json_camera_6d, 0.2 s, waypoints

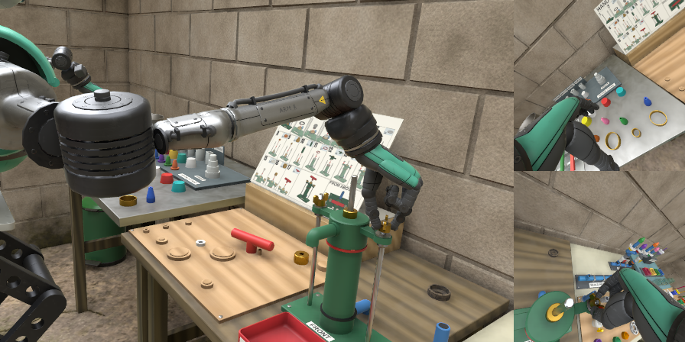R 209 82 704, -5 96 29, 100 5 -1, 6, tips 13 32 124, 16 60 126, 6 45 62, -10 43 56, -22 41 51. L -455 -133 1308, -6 96 27, -81 12 -58, 96, tips 15 12 123, 21 -106 124, 4 -106 125, -12 -107 122, -28 -104 102. Camera 501, 6 -96 -27
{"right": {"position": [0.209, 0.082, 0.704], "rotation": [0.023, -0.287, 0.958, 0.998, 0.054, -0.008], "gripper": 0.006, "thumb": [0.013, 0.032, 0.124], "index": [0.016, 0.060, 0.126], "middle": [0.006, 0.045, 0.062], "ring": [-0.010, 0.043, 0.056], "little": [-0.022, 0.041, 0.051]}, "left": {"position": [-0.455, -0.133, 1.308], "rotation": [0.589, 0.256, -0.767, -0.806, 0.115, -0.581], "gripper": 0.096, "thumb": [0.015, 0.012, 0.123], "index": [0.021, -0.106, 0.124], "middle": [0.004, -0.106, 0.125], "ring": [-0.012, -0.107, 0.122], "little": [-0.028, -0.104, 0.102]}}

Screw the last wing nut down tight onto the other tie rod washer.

{"right": {"position": [0.207, 0.080, 0.703], "rotation": [0.022, -0.276, 0.961, 0.998, 0.057, -0.007], "gripper": 0.007, "thumb": [0.014, 0.031, 0.124], "index": [0.016, 0.060, 0.125], "middle": [0.006, 0.045, 0.063], "ring": [-0.010, 0.043, 0.056], "little": [-0.021, 0.041, 0.051]}, "left": {"position": [-0.455, -0.133, 1.308], "rotation": [0.590, 0.256, -0.766, -0.805, 0.115, -0.582], "gripper": 0.096, "thumb": [0.015, 0.012, 0.123], "index": [0.021, -0.106, 0.124], "middle": [0.004, -0.106, 0.125], "ring": [-0.012, -0.107, 0.122], "little": [-0.028, -0.104, 0.102]}}
